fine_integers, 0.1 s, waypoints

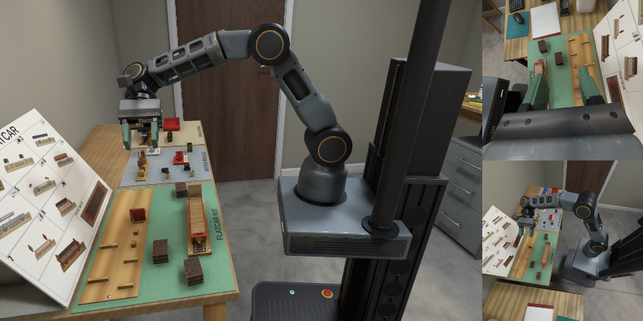R 529 167 219, -19 78 -59, 97 23 -1, 50. Base. Camera 274 815 477, 3 -91 -42, -100 -4 1
52914,16656,21946,-14334,-18036,-7199,4987,0,0,0

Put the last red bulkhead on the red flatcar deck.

55297,18047,14233,-14388,-17943,-7256,4987,10,0,-9
